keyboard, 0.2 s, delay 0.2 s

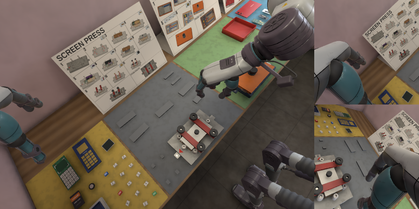R 140 491 296, 0 100 -1, -99 0 14, 27, tips 21 25 153, 22 91 155, 9 54 93. L -314 322 128, 0 100 0, 43 0 -90, 119, tips 21 14 152, 30 -130 154, 6 -130 154. Camera 648, -9 88 47, 99 10 0

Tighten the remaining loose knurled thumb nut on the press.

R> d4 r3 w2 L> s1
